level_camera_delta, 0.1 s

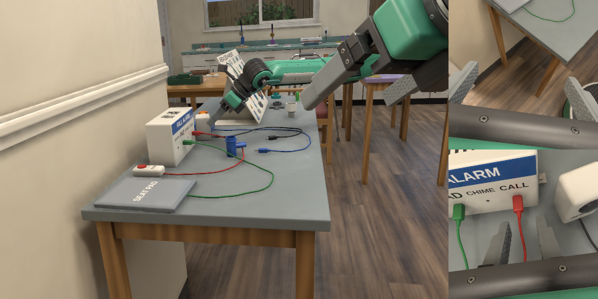R -57 294 1180, -71 69 12, 16 0 99, 32. L 139 84 409, -41 63 66, 89 11 44, 110. Base. Camera 384, -2 32 95, 100 6 0

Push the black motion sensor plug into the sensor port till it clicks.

R548497510500487499500 L500500500500500500500 B500500500
